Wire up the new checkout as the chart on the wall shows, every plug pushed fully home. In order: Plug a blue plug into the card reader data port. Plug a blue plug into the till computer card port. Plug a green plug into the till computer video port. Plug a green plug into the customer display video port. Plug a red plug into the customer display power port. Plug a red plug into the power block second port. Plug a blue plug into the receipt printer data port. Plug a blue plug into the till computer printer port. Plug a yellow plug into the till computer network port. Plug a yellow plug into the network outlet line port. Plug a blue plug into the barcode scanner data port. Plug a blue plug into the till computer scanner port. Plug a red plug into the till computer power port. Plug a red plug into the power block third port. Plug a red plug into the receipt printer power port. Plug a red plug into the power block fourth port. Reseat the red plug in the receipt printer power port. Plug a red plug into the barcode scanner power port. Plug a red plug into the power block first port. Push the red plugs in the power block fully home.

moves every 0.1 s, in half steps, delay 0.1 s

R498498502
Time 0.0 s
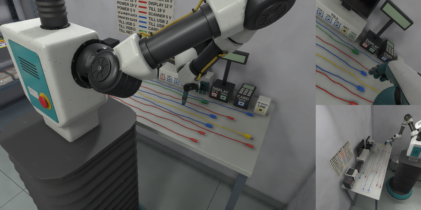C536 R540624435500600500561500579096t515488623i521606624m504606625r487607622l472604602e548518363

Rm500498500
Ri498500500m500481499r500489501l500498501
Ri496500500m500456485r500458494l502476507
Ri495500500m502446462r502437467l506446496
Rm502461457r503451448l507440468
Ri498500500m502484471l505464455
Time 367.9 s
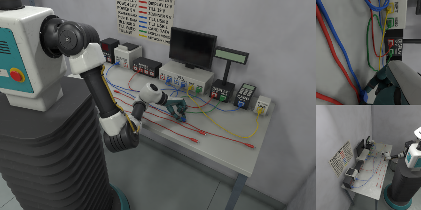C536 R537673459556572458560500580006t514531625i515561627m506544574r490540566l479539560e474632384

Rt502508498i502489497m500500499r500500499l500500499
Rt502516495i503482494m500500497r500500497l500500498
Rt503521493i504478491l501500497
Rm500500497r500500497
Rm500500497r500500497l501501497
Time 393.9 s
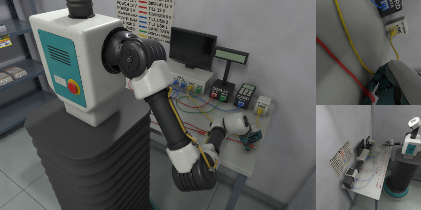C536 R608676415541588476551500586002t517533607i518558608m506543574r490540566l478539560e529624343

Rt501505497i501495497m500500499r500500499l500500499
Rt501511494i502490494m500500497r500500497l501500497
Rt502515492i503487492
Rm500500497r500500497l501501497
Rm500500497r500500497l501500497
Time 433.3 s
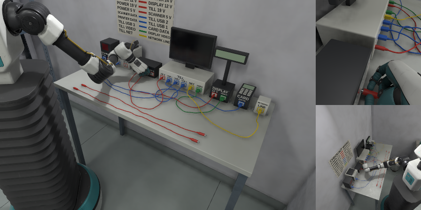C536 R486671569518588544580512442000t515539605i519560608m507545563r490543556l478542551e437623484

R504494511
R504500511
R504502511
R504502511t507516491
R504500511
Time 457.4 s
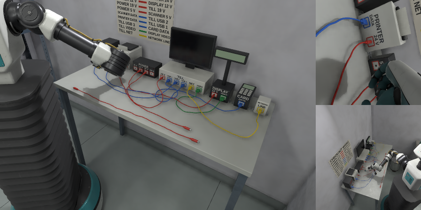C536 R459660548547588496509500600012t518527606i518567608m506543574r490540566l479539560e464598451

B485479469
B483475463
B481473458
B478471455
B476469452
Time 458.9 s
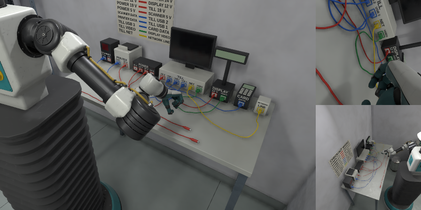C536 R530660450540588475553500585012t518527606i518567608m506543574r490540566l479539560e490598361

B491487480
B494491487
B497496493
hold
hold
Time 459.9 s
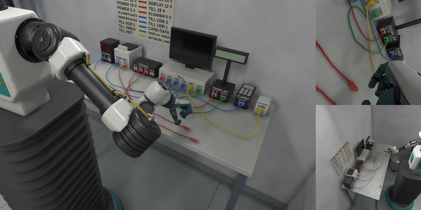C536 R535660437539588473557500582012t518527606i518567608m506543574r490540566l479539560e490598353

hold
R512520512
R523544520
R526558525500498500500
R522550522
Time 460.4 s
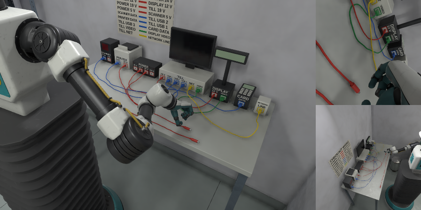C536 R538665439538588473558500582013t518527606i518567608m506543574r490540566l479539560e483609356

R518542515
R511534508
R506524501t500505500i500495500
R500512500
R500504500i500495500
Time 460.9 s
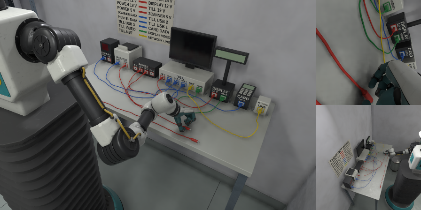C536 R542676442539588473557500582009t518530606i518564608m506543574r490540566l479539560e474622363

R498500502t500502500i501495500
Ri501495500
Rt500502500i501495500
Rt500503500i500495500
Rt500501500i499500500
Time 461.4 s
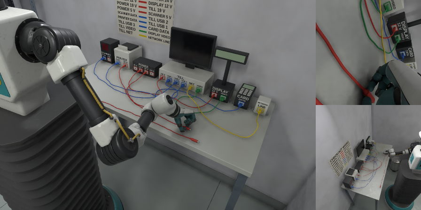C536 R542676442539588474556500583002t517533606i519558608m506543574r490540566l479539560e474622364

Rt501503498i501496498m500500499r500500499l500501499
Rt501509495i502492495m500500497r500500497l500500497
Rt502512493i503488493
Rm500500497r500500497l501500497
Rt501513493i502487493m500500497r500500497
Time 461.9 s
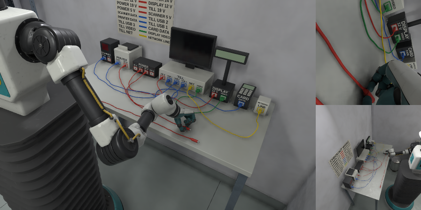C536 R542676442539588474556500583001t518534606i519557607m506543571r490540563l479539557e474622363

Ri503487493m500500497r500500497l501501498
Rm500500497r500500497l500500498
Rm500500497r500500497l500500498
Rt502512494i503488493m500500497l500500498
R500498502t502513493i503487492m500500497r500501498l500501498
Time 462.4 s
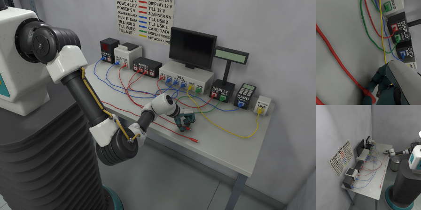C536 R542676442539588474556500583000t517535606i518556608m506543566r491540559l479539553e474622363

R500478502m500501498
R499458504500496500500l500501499
R500452514500484500500t501510495i502490494m500501499r499501499l500501499
R498466522500472500500t500506497i501494497m500501499
R497478528500466500500r500501499l500501499
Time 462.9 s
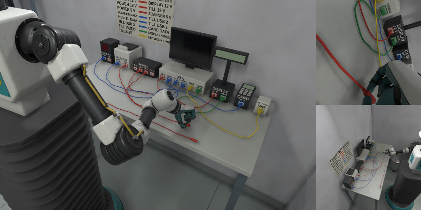C536 R542670443541588476550500586001t518534606i519556608m506545563r490541557l478541551e481615360

R499486530500462500500r500502499
R499488530500460500500
R499490528500462500500
R499490530500462500500
R501490531500460500500
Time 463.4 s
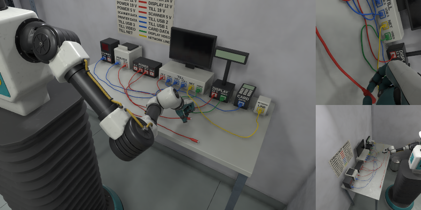C536 R542667451546588491520500598001t517534606i519556608m506545563r490543556l478542551e487608359

R501490531500460502500
R499490530500460502500i502493496
R499490530500462500500t501508496i502492495
R499490528500462500500t501509495i502490494
R499490528500462500500t501508496i501491495
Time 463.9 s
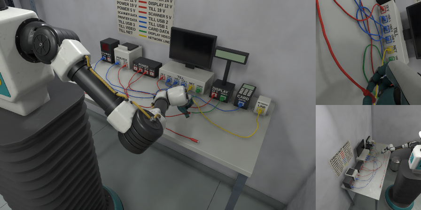C536 R543665459547588507485500599001t518535606i520556608m506545563r490543556l478542551e493603362

R499492526500460500500t500506497i500493496
R495494526500460500500t501507497i501492495
R492496523500460500500t501509496i501491494
R488498522500460502500t501510495i502489493
R486502520500460502500t501512494i502488493
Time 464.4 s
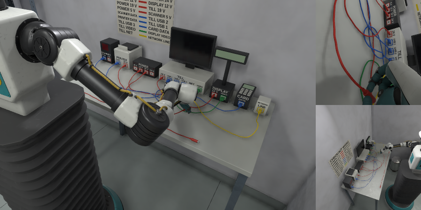C536 R542664465542588522452500588001t518534606i518556608m506545563r490543556l478542551e497602368

R483504517500460500500t502513493i503487492
R479506513500460500500
R478508510500462500500
R476512510500462500500t501510495i502490494
R476514510500460500500t500505498i501494497
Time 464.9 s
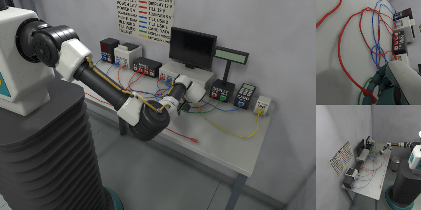C536 R538666469533588534428500569001t518535606i519556608m506545563r490543556l478542551e497606375

R476512510498460500500i501494496
R476512510498462500500
R476514510500464500500t500506497
R483518507500476502500
R491520503t500505498
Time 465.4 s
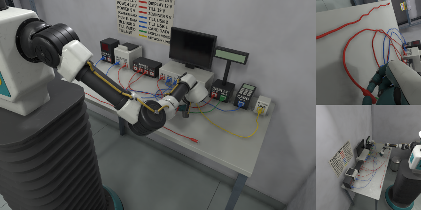C536 R532670472519588543409500541001t518534606i519556608m506545563r490543556l478542551e494613386

R496522499498498500500
R496522497
R496514499
hold
Rt500506497
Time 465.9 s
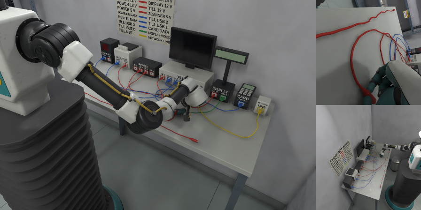C536 R531676473517588544407500536001t518534606i519556608m506545563r490543556l478542551e492616390

Rt501508497i502492495
Rt500506498i501493496
Rt501507497i502492495
Rt501509496i502491494
Rt501510495i502489493
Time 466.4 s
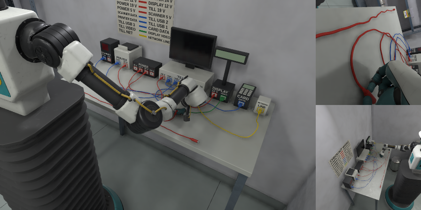C536 R531676473517588544407500536001t518534606i519556608m506545563r490543556l478542551e492616390

Rt500506498i500494497
Rt500501500i499499500
Rt500498500i498502500
Rt500496500i499504500
Rt500492501i498510500m500499502r500499502l500499501
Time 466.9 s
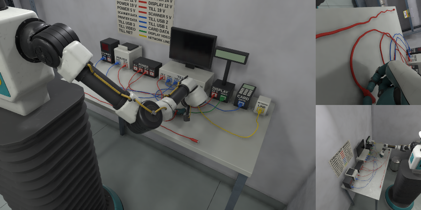C536 R531676472517588543407500536003t517533606i519557607m506545563r490543556l478542551e492616390

Rt500491502i498511501m500499506r500498504l500498504
R498498500t500496500i498510500m500498507r500499503l501497504
Ri499506500m500499507r500499506l501499505
Rm500500506r500499507l501499506
R498494502t500503499i500496499r500499505l500500504
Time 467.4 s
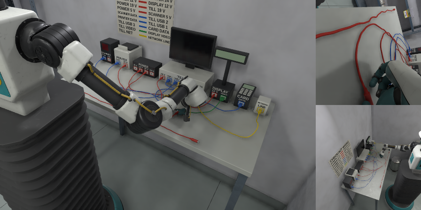C536 R531676472517588543407500536015t517526606i517570607m506543570r490541561l479539555e492616390

R498490500t500506498i501492498m500501499r500500499l500501500
R498484500t501510497i502489497m500500497l501500497
R496478497t501507498m500500497r500500497l501501497
R497474495t500495502i499504502m500500502r500500502l500500502
R496474497495504505500m500500502r500500502l500500502
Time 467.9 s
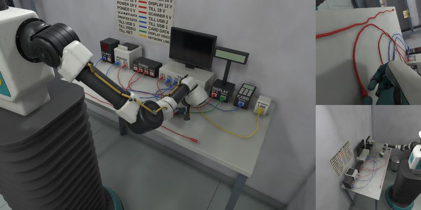C536 R531674472517588543407500536002t518535604i519560605m506543571r490540563l479539556e493615389

R498482502483512517500m500500502r500500502
R501490506473522528500m500500502r500500502l500500501
R501494506468530533500
R499494504467536535500
R499492504466544533500
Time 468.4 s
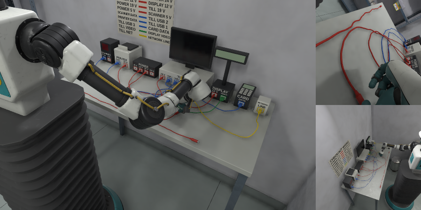C536 R531671472504597524415491552013t517527606i517566607m506543574r490540566l479539559e494614397

R500492502462552530500
R498492502459560527500
R496492501455568525500
R496492501452576518500
R496492501452584510500
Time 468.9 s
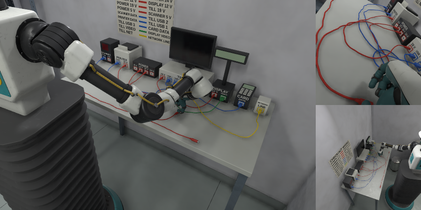C536 R530670471482598492455499589013t517527606i517567607m506543574r490540566l479539559e493615401

R494492499455586502500
R492490497458590497500
R491488496462590487500
R491486494465594480500
R489486494474598473500
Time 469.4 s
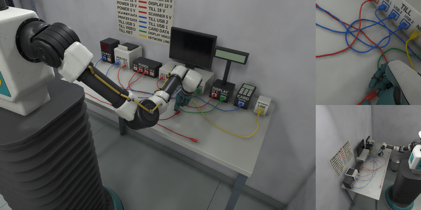C536 R528668470470592475530534589013t517527606i517567607m506543574r490540566l479539559e487622397

R487486492483600469500
R486486489496598465500
R486486487506592465500
R486486485516586468500
R486488487523578474500
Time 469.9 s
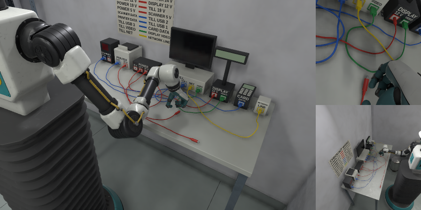C536 R527666468479597490589523538013t517527606i517567607m506543574r490540566l479539559e474631396

R486490487529570477500
R486492487532562479500
R488494490535552484500
R490494490537544486500
R491496492539536485500
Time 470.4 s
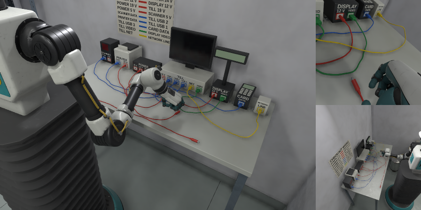C536 R524663466504597525598502479013t517527606i517567607m506543574r490540566l479539559e458638391

R491496492539526485500
R493498495526514490500
hold
hold
R499498504500500500500
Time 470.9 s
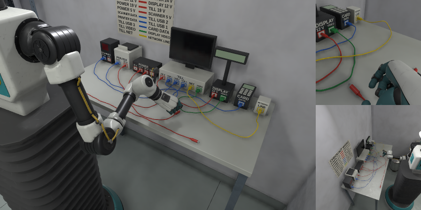C536 R524662465517588544593500464013t517527606i517567607m506543574r490540566l479539559e453639385

hold
R503506505500510500500
R512518510500524500500
R519528518500536500500
R522532522500540500500
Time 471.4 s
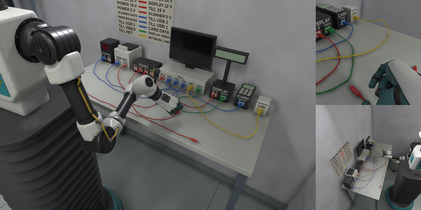C536 R526665467521588542589500454013t517527606i517567607m506543574r490540566l479539559e452640393

R524534523498540500500
R523534520498538500500
R518530515500530500500
R510528510
R503520505t500505500i500496500
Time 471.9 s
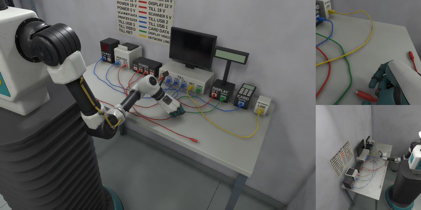C536 R532674471533588533571500429013t517527606i517567607m506543574r490540566l479539559e452639408

R500512500
R498504500500500498500i500495500
Rt500502500i500495500
Ri501495500
Rt500502500i501495500
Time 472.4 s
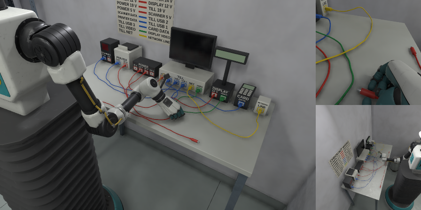C536 R533677472534588533570500429005t518532606i518561608m506543574r490540566l479539559e452640409

Rt500503500i501495500
Rt499503500i500498500
Rt500501499i500498499r500500499
Rt500507496i501493496m500500497r500500497l500500498
Rt501512494i502489493l501500497
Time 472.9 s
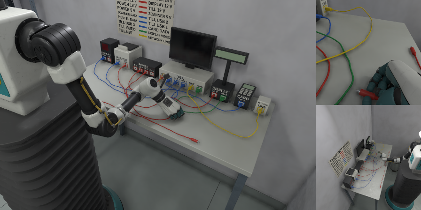C536 R533677472534588533570500429001t518534606i519557608m506543574r490540566l479539559e452640408

Rt501510495i502490494m500500497r500500497
Rt500505498i501494497m500500497r500500497l501501498
Rt500503498i501496498m500500497r500500497l501500498
Rm500500497r500500497l500500498
R498494500m500500497r500500497l500500498
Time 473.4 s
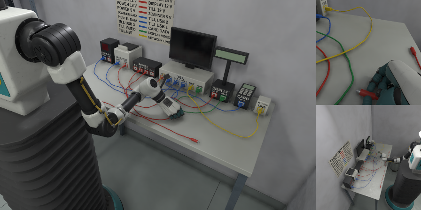C536 R533677472534588533570500429000t518535605i519556607m506544569r490540561l479540555e452640408

R500476500m500500497l500500498
R502456498500502500500m500500497r500501498l500501498
R514440488
R529434477502504502500m500501498r499501498l500501499
R547434462503508505500
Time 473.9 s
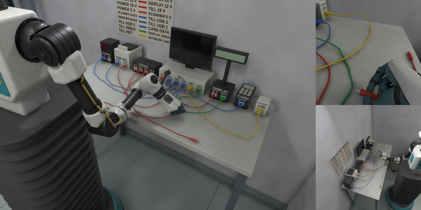C536 R535669470534588533570500428000t518535605i519556607m507544564r491541558l479541552e456638407

R561440452505510505500
R573458446506510503500m500501499r500502499l500501499
R578476441506510503500
R580488437505510505500
R578494437505508505500
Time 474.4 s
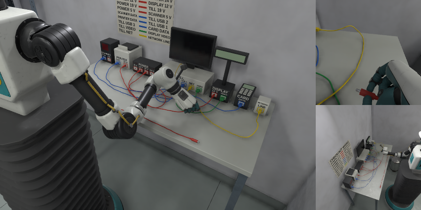C536 R550659458533588534564506423001t518535605i519556607m506545563r490543556l478542551e472632397

R574504440506508503500t500505498i501494497
R571514443504508503500t500506497i501493496
R566522449504508503500t500508496i502491495
R559524454504508503500t499510495i502490494
R536516468t498512493i502489492
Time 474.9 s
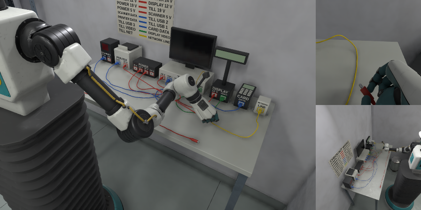C536 R570662443532587536557512419002t521533607i520556608m506545563r490543556l478542551e487620385

R515502484500502500500t497514492i502489492
R500498498t500511494i501491494
Rt500506497i501495497
Rt500504498i501496498
hold
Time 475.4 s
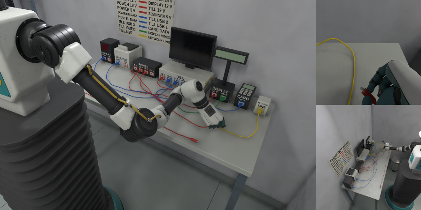C536 R574664439533587536556513418001t518534606i519556607m507545563r490543556l478542551e488619384

hold
hold
hold
B500501501
B503507506
R496496501 B506518514
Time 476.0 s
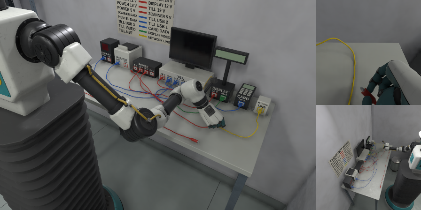C536 R574664440533587536556513418001t518534606i519556607m507545563r490543556l478542551e488619384

B510529522
B513539530
B516548537
B518555542
B520561546
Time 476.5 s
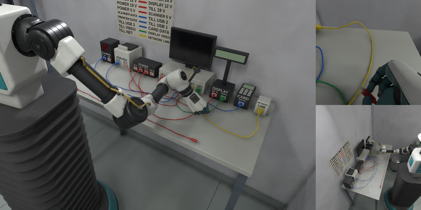C536 R558664468529587539563513424001t518534606i519556607m507545563r490543556l478542551e477619405

B520563549
B520563549
B520562548
B519559545
B517553541
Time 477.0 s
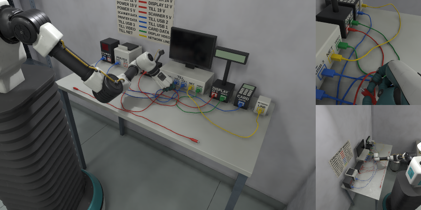C536 R514664523521587544577513437001t518534606i519556607m507545563r490543556l478542551e445619449

B514545536
B512536529
B509526520
B505514511
hold
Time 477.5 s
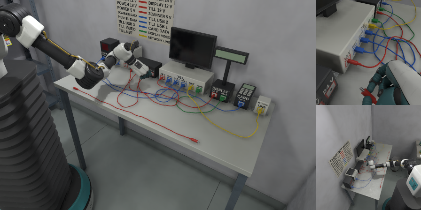C536 R487664549517587545583513445001t518534606i519556607m507545563r490543556l478542551e429619465

hold
hold
hold
hold
hold
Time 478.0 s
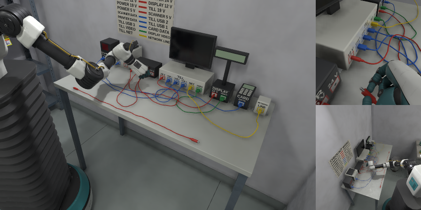C536 R486664550516587546583513446001t518534606i519556607m507545563r490543556l478542551e428619466

hold
hold
hold
hold
hold
